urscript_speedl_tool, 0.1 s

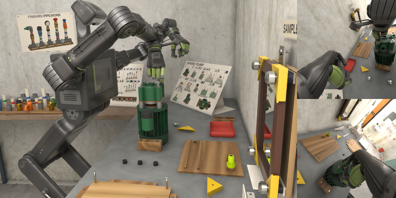R 42 229 1138, 0 100 1, 6 1 -100, 8, tips 18 31 106, 18 63 108, 6 44 74, -10 41 63, -21 39 58. L 144 150 1369, -9 97 -24, -57 15 81, 8, tips 18 -30 106, 18 -64 108, 6 -44 74, -10 -40 66, -22 -39 60. Base. Camera 487, -1 25 97, 100 5 0

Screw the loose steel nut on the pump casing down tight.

speedl(in_tool([0.000, 0.000, 0.000, 0.00, 0.00, -0.57]), a=5) # right
rq_move(235) # right
set_thumb([0.000, 0.000, 0.000]) # right
set_index([0.000, 0.000, 0.000]) # right
set_middle([0.000, 0.000, 0.000]) # right
set_ring([0.000, 0.000, 0.000]) # right
set_little([-0.005, 0.001, 0.011]) # right
speedl(in_tool([0.000, 0.000, 0.000, 0.00, 0.00, 0.00]), a=5) # left
rq_move(232) # left
set_thumb([0.000, 0.000, 0.000]) # left
set_index([0.000, 0.000, 0.000]) # left
set_middle([0.000, 0.000, 0.000]) # left
set_ring([0.000, 0.000, 0.000]) # left
set_little([0.000, 0.000, 0.000]) # left
set_base([0.000, 0.000, 0.00])
